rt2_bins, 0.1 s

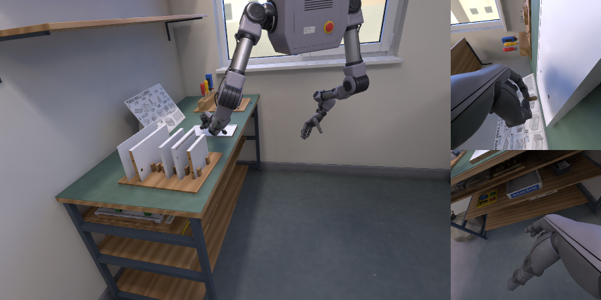R 146 -159 737, -69 36 -63, 69 60 -41, 96, tips 15 -12 123, 26 105 124, 5 106 125, -16 106 122, -40 102 103. L 329 483 860, 44 75 -48, -90 38 -23, 0, tips 15 -37 108, 21 -53 109, 5 -45 63, -12 -43 56, -28 -40 51. Base. Camera -1059 649 1417, 86 -19 -47, -27 -96 -11

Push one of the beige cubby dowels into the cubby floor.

0 128 128 128 128 128 128 0 128 128 128 128 128 128 128 128 128 128 128 128 128 128 128 128 128 127 128 128 128 255 128 128 128 128 128 128 128 128 128 128 128 128 128 128 128 128 128 128
